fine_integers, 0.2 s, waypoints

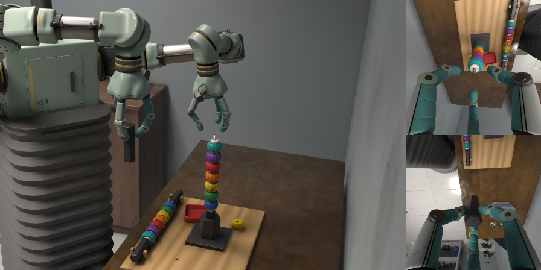R 524 22 464, 0 0 -100, 99 12 0, 21, tips 0 -18 146, 16 10 146, -16 9 147. L 433 336 396, 6 14 -99, -40 -90 -15, 57, tips 0 37 147, 32 -18 147, -32 -18 147. Base. Camera 1537 -499 925, -75 54 -38, 57 82 5
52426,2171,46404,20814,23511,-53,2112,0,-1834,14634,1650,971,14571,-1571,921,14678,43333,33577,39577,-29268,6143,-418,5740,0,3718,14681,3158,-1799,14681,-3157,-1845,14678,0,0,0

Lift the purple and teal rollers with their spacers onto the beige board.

52415,2267,46427,20810,23509,-59,565,0,-923,14232,604,335,14011,-491,245,14132,43441,33841,36286,-29209,6125,-483,5794,0,3718,14686,3190,-1808,14687,-3184,-1869,14685,-2,-2,-3
